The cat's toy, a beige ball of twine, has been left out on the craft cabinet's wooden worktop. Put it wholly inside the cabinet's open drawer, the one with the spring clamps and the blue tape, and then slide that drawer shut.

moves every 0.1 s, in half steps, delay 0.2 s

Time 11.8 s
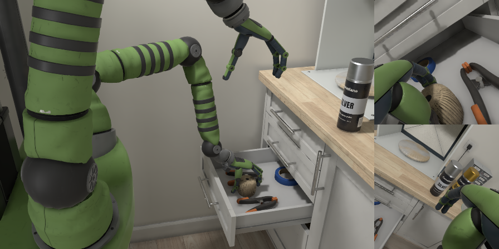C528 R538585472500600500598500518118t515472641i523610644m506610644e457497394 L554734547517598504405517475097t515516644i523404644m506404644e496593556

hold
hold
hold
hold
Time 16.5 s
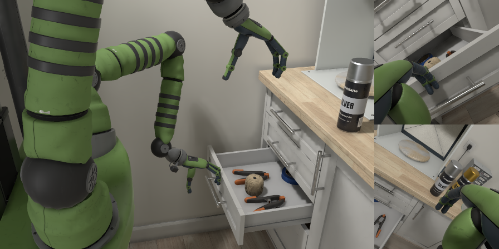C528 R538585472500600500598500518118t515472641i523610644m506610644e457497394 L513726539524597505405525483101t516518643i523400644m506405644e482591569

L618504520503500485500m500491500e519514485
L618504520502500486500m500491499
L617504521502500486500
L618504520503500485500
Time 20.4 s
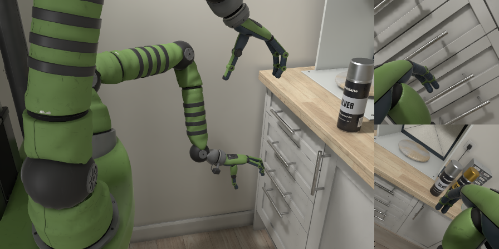C528 R538585472500600500598500518118t515472641i523610644m506610644e457497394 L556725547546588509413547484103t516518643i523400644m506400644e489598563

L487496496
hold
hold
hold
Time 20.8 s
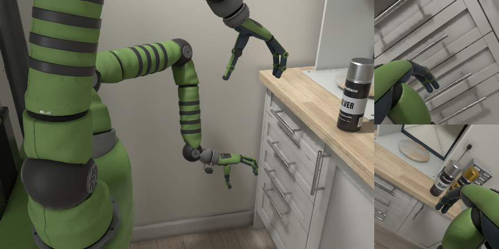C528 R538585472500600500598500518118t515472641i523610644m506610644e457497394 L550724546546588509413547484103t516518643i523400644m506400644e488597564

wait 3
L502498499
hold
L501498497
hold
hold
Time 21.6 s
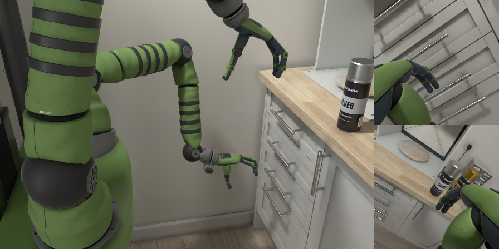C528 R538585472500600500598500518118t515472641i523610644m506610644e457497394 L550724546546588509413547484103t516518643i523400644m506400644e488597564

hold
hold
hold
hold
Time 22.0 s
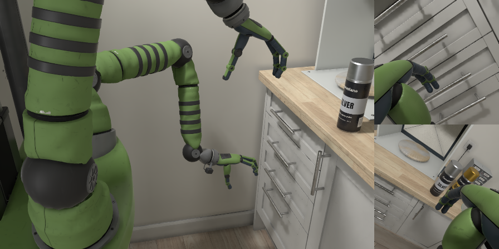C528 R538585472500600500598500518118t515472641i523610644m506610644e457497394 L550724546546588509413547484103t516518643i523400644m506400644e488597564

hold
hold
hold
hold
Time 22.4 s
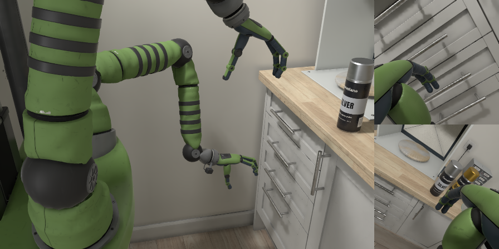C528 R538585472500600500598500518118t515472641i523610644m506610644e457497394 L550724546546588509413547484103t516518643i523400644m506400644e488597564

done
